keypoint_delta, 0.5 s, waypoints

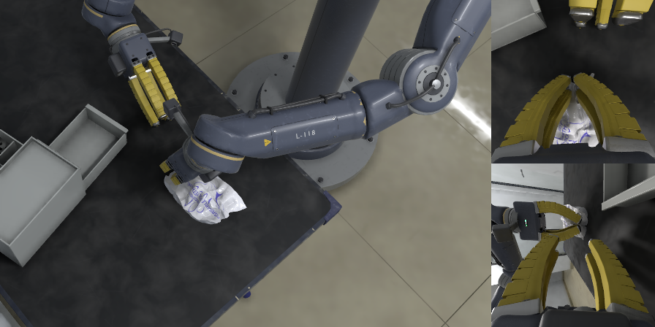R -23 1044 616, 50 34 -79, -18 94 29, 51. L 7 1091 536, -25 93 28, 73 0 68, 4. Camera 1115, 11 89 45, 99 -12 0

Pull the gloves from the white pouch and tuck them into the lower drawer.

R500500500499504501501496499 L506495495488494504495494510
